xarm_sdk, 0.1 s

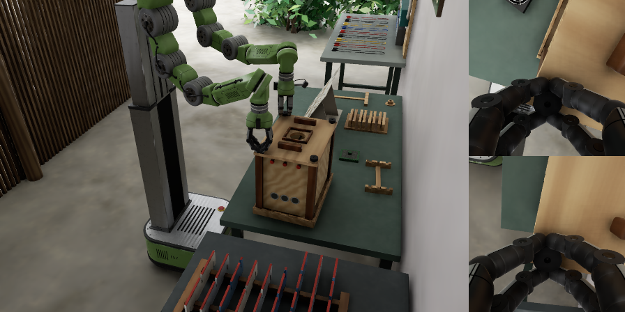R 528 -366 308, 0 0 -100, 98 18 0, 0, tips 19 -7 146, 18 6 146, -18 8 146, -18 -4 146. L 549 -66 308, -1 0 -100, 31 -95 0, 0, tips 18 9 146, 18 -5 146, -18 -6 146, -18 6 147. Base. Camera 890 -1596 1085, -30 79 -54, 94 33 -4
right.set_servo_cartesian([527.7, -366.5, 308.2, 179.9, -0.2, 100.1])
right.set_gripper_position(0)
right.move_thumb(18.8, -6.8, 145.7)
right.move_index(18.4, 6.3, 145.7)
right.move_middle(-18.4, 7.5, 146.2)
right.move_ring(-18.4, -4.4, 145.8)
left.set_servo_cartesian([549.1, -66.2, 308.5, -179.9, 0.5, 17.9])
left.set_gripper_position(0)
left.move_thumb(18.4, 8.8, 145.6)
left.move_index(18.4, -5.3, 146.3)
left.move_middle(-18.4, -6.1, 146.2)
left.move_ring(-18.4, 5.9, 146.7)
base.move(0.0, 0.0, 0.0)

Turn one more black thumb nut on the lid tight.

right.set_servo_cartesian([526.9, -367.7, 308.9, 180.4, -0.1, 70.6])
right.move_thumb(18.7, -2.7, 143.7)
right.move_index(18.4, -2.6, 141.8)
right.move_middle(-18.4, -2.5, 141.9)
right.move_ring(-18.4, 3.0, 142.1)
left.set_servo_cartesian([551.2, -65.4, 308.9, -179.9, 0.0, -11.6])
left.move_thumb(18.0, 5.4, 143.7)
left.move_index(18.4, 3.3, 141.6)
left.move_middle(-18.4, 4.9, 141.2)
left.move_ring(-18.4, -4.0, 142.3)
base.move(0.2, 0.0, 0.0)
